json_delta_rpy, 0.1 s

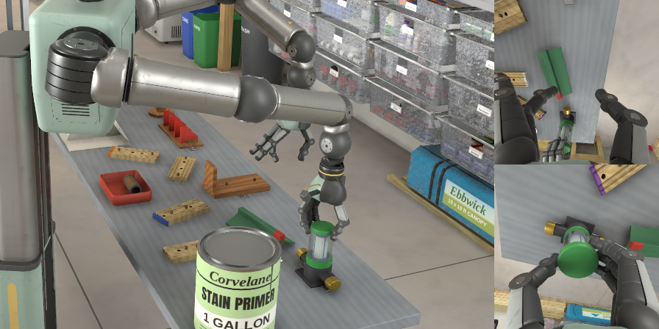R 617 9 1004, -2 0 -100, -73 68 1, 52, tips 0 -33 144, 23 27 146, 0 36 147, -23 29 146. L 544 291 1074, -6 -1 -100, 93 37 -6, 59, tips 0 39 145, 23 -100 132, 0 -37 146, -23 -102 129. Base. Camera 357 -1632 1901, 4 91 -41, 100 -1 6

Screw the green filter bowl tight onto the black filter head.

{"right": {"rotation": {"roll": 0.2, "pitch": 0.0, "yaw": -9.8}, "grip": 0.30}}
